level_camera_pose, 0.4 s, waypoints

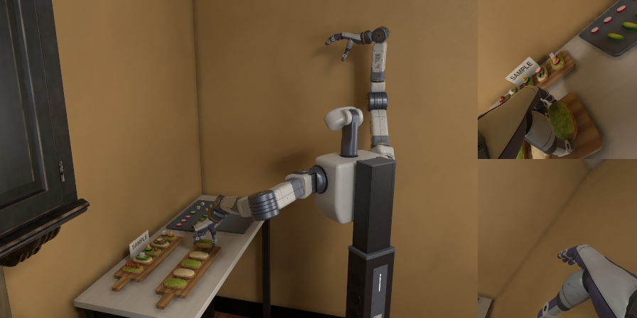R 479 3 2111, -60 72 35, -61 -69 40, 96, tips 15 -12 123, 21 106 124, 4 106 125, -13 107 122, -28 104 102. L -172 817 1680, 0 100 0, 96 0 -29, 53, tips 15 -1 125, 15 -94 126, 6 -43 69, -10 -41 62, -22 -40 55. Base. Camera 871, -1 25 97, 100 2 0
R620501778440572535439431540096t500500500i500500500m500500500r500500500l500500500 L457704670500600500596500471053t500500500i500500500m500500500r500500500l500500500 B500500500

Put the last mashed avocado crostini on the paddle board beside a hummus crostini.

R620501778441573534439431540096 L457709670500600500596500471050t501498500i499501500r500500501
